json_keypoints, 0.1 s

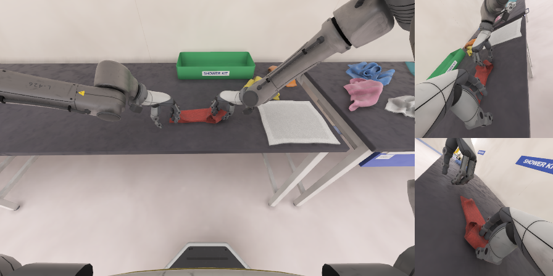R 669 -53 25, 14 20 -97, 54 80 25, 26, tips 15 29 134, 25 72 135, 7 72 135, -12 72 132. L 569 151 73, 0 -1 -100, -67 74 0, 40, tips 14 -23 134, 25 -79 135, 6 -79 135, -11 -79 132. Base. Head 0 49. Camera 133 1 481, 66 0 -75, 0 -100 0
{"right": {"points": [652.6, -78.0, 141.2, 656.8, -72.1, 19.2, 681.7, -34.8, 30.6], "thumb": [15.1, 29.2, 134.0], "index": [24.7, 71.7, 135.3], "middle": [6.8, 71.8, 135.3], "ring": [-11.8, 72.3, 131.6]}, "left": {"points": [569.1, 151.3, 192.7, 548.7, 173.0, 72.6, 589.1, 128.4, 72.8], "thumb": [14.0, -22.6, 133.9], "index": [24.6, -79.1, 135.0], "middle": [6.4, -78.7, 135.1], "ring": [-11.4, -79.1, 131.5]}, "base": [0.0, 0.0, 0.000], "head": [0.001, 0.850]}

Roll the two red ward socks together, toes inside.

{"right": {"points": [651.9, -77.0, 138.6, 655.9, -71.3, 16.6, 681.0, -34.0, 28.0], "thumb": [15.4, 29.2, 134.0], "index": [24.7, 71.9, 135.4], "middle": [5.8, 71.7, 135.3], "ring": [-11.7, 72.4, 131.6]}, "left": {"points": [569.4, 151.4, 192.5, 549.1, 172.9, 72.4, 589.4, 128.4, 72.6], "thumb": [13.7, -22.4, 134.0], "index": [24.7, -79.4, 134.7], "middle": [6.3, -78.6, 135.1], "ring": [-11.4, -79.6, 132.0]}, "base": [0.1, 0.1, 0.000], "head": [0.002, 0.849]}
